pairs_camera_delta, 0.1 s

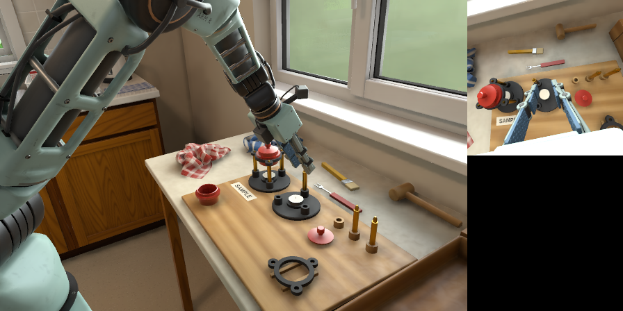R 164 16 821, 50 62 61, 54 32 -77, 34. Camera 529, -8 -90 -42

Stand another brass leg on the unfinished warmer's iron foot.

position x=+24 y=-5 z=-45 rotation rx=+0.3 ry=+6.0 rz=+3.3
